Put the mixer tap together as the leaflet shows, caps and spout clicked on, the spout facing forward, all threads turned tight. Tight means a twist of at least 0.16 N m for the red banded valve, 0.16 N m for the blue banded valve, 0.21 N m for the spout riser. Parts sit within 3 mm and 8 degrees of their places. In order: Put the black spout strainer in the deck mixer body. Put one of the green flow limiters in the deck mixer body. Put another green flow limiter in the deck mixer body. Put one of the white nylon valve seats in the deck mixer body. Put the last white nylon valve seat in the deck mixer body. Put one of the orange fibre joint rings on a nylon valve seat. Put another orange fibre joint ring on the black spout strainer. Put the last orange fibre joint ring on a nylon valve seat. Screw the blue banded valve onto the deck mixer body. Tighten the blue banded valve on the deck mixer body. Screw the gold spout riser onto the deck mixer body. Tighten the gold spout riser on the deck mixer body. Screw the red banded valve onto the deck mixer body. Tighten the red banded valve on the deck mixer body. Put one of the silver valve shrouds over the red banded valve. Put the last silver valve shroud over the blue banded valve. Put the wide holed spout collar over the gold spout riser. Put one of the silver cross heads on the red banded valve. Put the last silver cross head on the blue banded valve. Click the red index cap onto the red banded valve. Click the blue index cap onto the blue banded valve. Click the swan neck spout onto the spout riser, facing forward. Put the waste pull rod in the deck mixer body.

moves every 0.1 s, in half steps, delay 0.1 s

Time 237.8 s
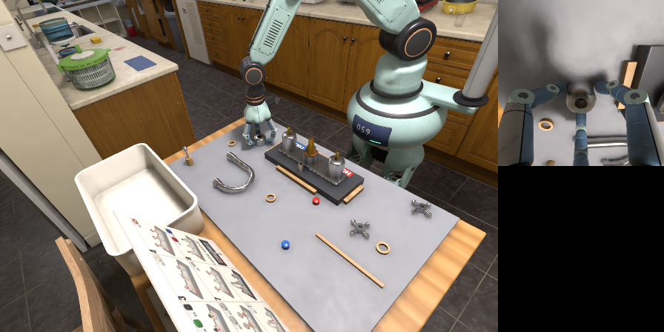C542 R490644448500600500515500401048t500468646i527516647m472516646e543512454

Rt500504500i496498500m504498500
Rt500504500i496498500m504498500
Rt500504500i496498500m504498500
Rt500500501i499499499m501499499
Rt500504499i493496498m506496498
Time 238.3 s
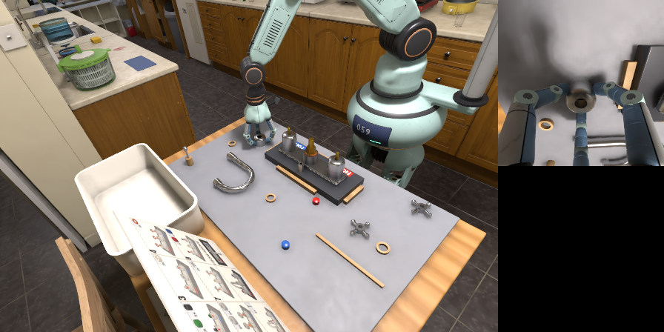C542 R490644448500600500515500401042t500471647i525514647m475515647e543512454

Rt500508497i488493495m511493495
Rt500511496i486492494m514492495
R500494500
R500480500
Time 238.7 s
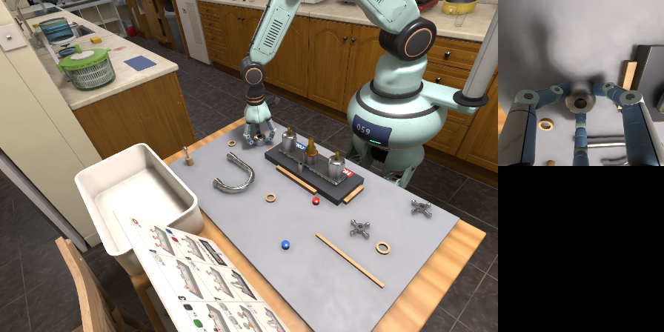C542 R490644448500600501515500401039t500472646i523513646m476514646e543512454

R502464498
R504450496
R510436490
R516426482
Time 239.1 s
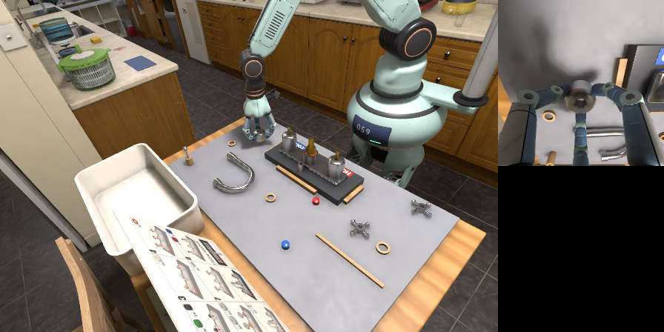C542 R491633447500600500515500401039t500472646i523513646m476514646e550506454

R527422470
R539422459
R549430449500498500500
R557442441
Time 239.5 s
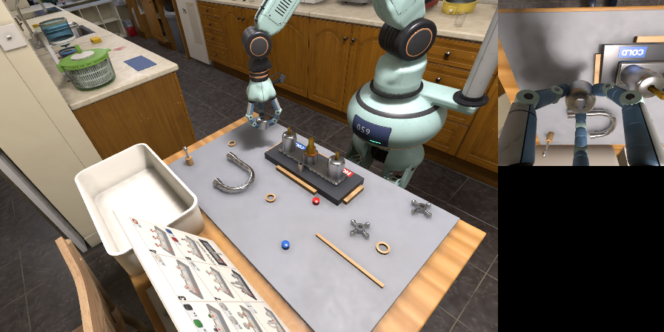C542 R498618440500600501515501401039t500472646i523513646m476514646e564497453

R561452435
R563462431
R565472429498498498500
R567478427
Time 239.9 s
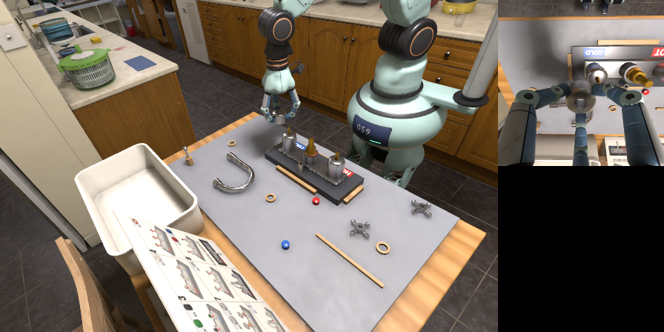C542 R511608425499600501516501401039t500472646i523513646m476514646e576491451

R565490431
R559506437
R549524447
R535540463
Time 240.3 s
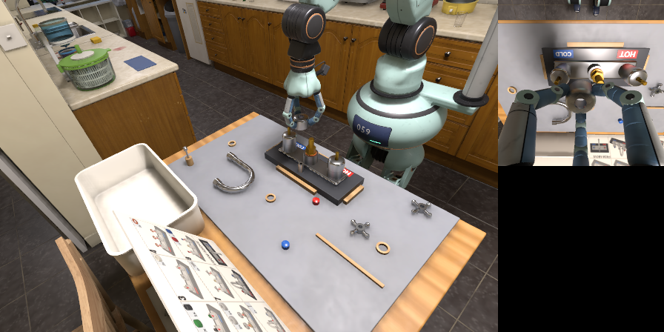C542 R525607410499600501517501401039t500472646i523513646m476514646e581490447

R520546478
R508540490500500498500
R502528498
R500512500t500510496i488492495m513494495
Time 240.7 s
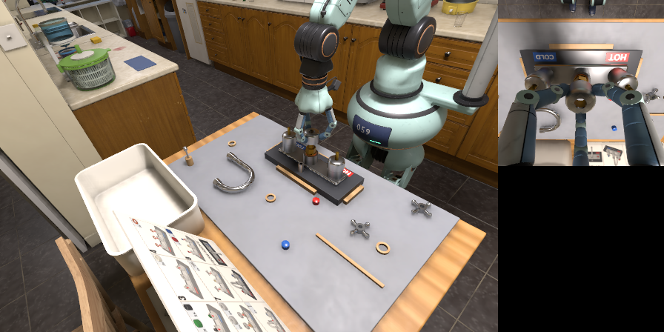C542 R528616406500600501517501401039t500472646i523513646m476514646e577493443

hold
hold
R500502500
R502506502
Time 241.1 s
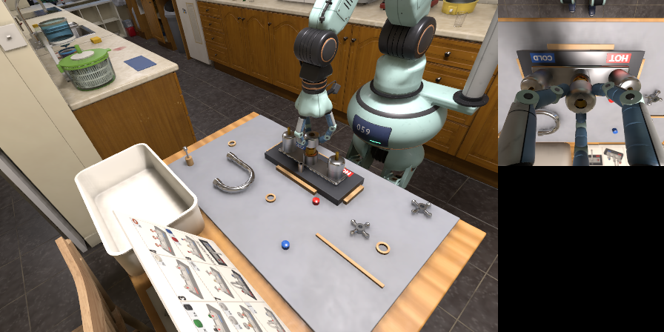C542 R528617406500600501517501401039t500472646i524513646m476514646e577493443

R502508502
R500508500
R500508500
R500506500
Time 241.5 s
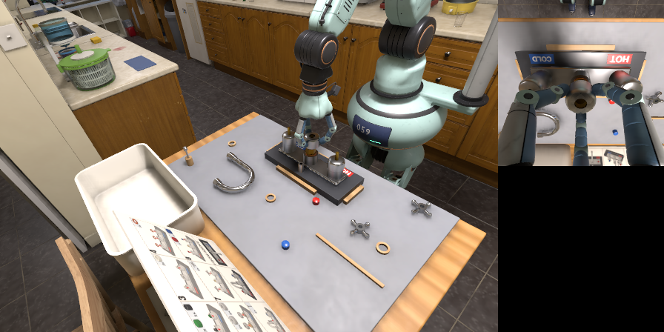C542 R529619406500600501517501401039t500472646i524513646m476514646e576493442

R500504500
R500506500
R500508500
R500508500
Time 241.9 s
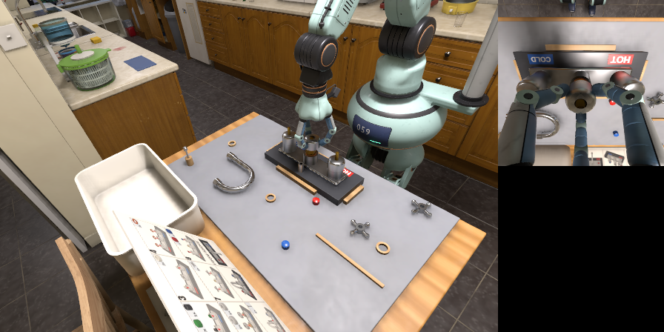C542 R529620406500600501517501401039t500472646i524513646m476514646e575494442

R500508500
R500510500
R500510500
R500510500
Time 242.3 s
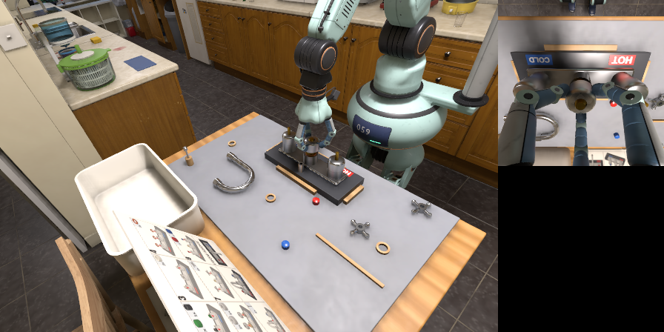C542 R529622406500600501517501401039t500472646i524513646m476514646e574495441

R500508500
R500508500
R500510500
R500510500
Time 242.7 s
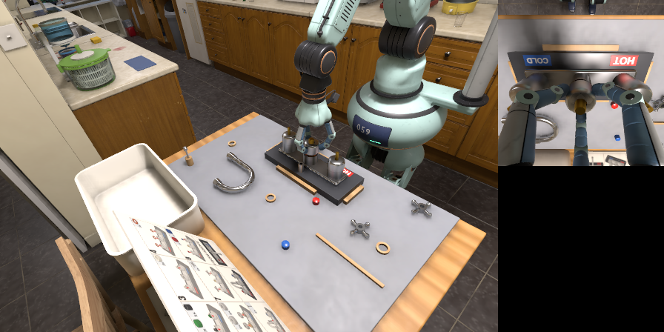C542 R529625406500600501517501401039t500472646i524513646m476514646e573495440

R500506500
hold
hold
Rt500508497i491495496m510495496
R500498500t500503499i497498499m503498499
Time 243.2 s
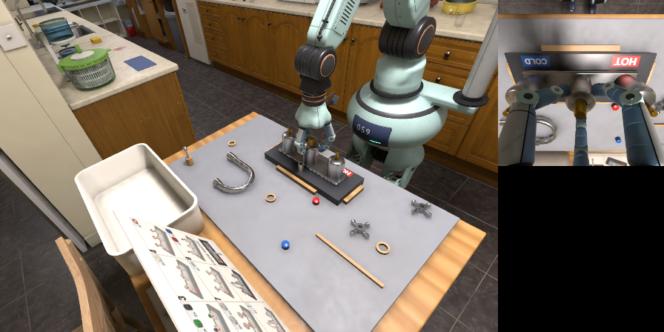C542 R529625406500600501517501401041t500472646i524514646m475515646e572496439

Rt500499500i501500500m499501500
R500494500t500497500i502501500m497502500
R500486500t500495500i504502500m496502500
R502476500t500492500i507504500m494503500
R502464500t500495500
